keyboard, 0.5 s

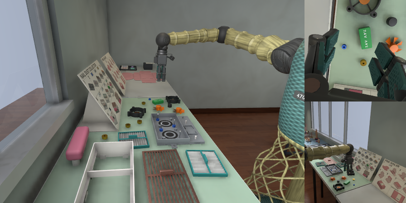R 65 261 1098, 0 100 -1, 4 -1 -100, 64. Base. Camera 426, 1 36 93, 100 -4 0

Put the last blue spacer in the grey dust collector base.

> a50 f70 w12 q3 x39
